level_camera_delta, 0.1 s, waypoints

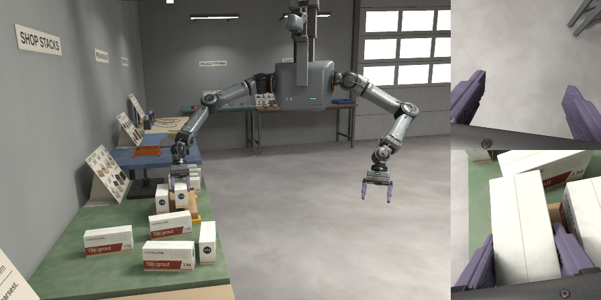R -235 543 1578, 9 75 -66, -99 0 -14, 62. L 655 579 1466, -30 79 -54, -88 0 48, 94. Base. Camera 688, -1 22 98, 100 4 0

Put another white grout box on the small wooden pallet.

R494519500500500500487 L499499499500499501500 B500500500
